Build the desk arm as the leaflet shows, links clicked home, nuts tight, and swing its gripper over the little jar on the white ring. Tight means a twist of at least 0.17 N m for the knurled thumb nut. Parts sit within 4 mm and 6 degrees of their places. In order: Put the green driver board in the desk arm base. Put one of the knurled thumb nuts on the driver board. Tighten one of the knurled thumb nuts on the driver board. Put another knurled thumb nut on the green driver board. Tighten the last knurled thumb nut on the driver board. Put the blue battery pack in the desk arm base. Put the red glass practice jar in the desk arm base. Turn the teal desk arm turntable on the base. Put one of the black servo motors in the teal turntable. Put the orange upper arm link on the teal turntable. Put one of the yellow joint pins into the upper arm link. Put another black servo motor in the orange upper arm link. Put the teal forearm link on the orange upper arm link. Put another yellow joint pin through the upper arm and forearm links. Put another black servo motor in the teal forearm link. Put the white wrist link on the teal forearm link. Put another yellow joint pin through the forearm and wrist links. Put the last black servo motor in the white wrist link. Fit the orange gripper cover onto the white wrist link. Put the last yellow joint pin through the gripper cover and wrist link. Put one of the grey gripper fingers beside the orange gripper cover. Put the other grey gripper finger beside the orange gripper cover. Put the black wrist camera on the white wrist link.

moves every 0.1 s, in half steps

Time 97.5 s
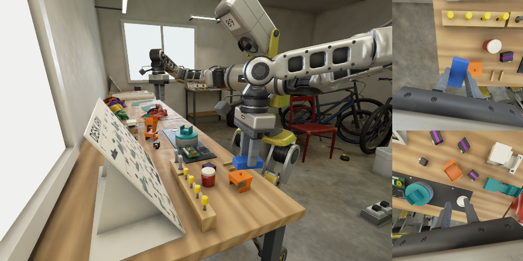C518 R452537491501600500424500565030e477508553 L531551354498600500487500599035e603486345

L480404566500544503500e484458515
L475436585500548503500e468466515
L469468600499550506500e455472514
L465500611499552506500
L464524617498554504500
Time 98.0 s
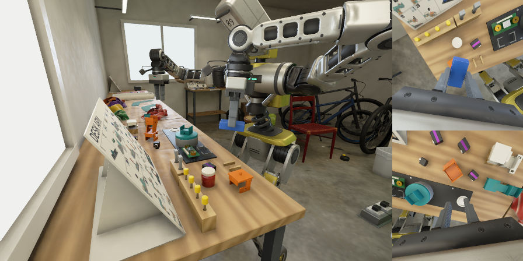C518 R452537491500600500424500565030e477508553 L524537378494600500532502595035e593477350

R500502500 L466544615496552505500
L467556614498552507500
L469562610498550507500e411510531
L468566606498548507500e407514540
L467570604496548505500e403522548
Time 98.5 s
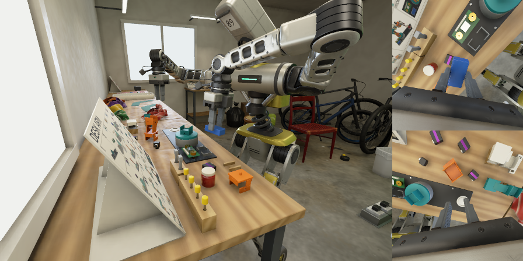C518 R452537491501600500424500565030e477508553 L516550406490599500570507571035e568479358

L470572602496544505500e403530555
L471576593496540505500e411536559
L476578580498534504500e425542556
L484572551498524504500
L492556522500514503500
